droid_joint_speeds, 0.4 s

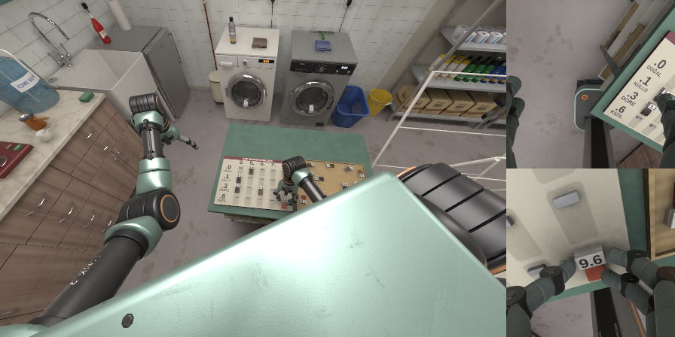R joints -11 13 97 20 -98 137, 303 -279 40, -22 12 -97, -70 -71 7, 26, tips 0 -23 146, 12 23 147, -12 17 145. L joints 44 -17 60 -12 -105 99, 615 92 251, 0 0 -100, 0 -100 0, 126, tips 0 75 145, 12 -74 147, -12 -74 147. Torso joints 945. Base. Head -24 60. Camera 115 -28 829, 45 -20 -87, -41 -91 0

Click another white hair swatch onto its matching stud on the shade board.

[-0.04, 0.08, 0.13, 0.04, -0.12, 0.06, 0.73, 0.000, -0.003, 0.000, 0.000, 0.000, 0.000, 0.000, 0.009, 0.002, 0.00, 0.00, 0.00, 0.00, 0.00, 0.00, 0.00, 0.000, 0.000, 0.000, 0.000, 0.000, 0.000, 0.000, 0.000, 0.000, 0.000, 0.000, 0.000, 0.000, 0.00, 0.00]
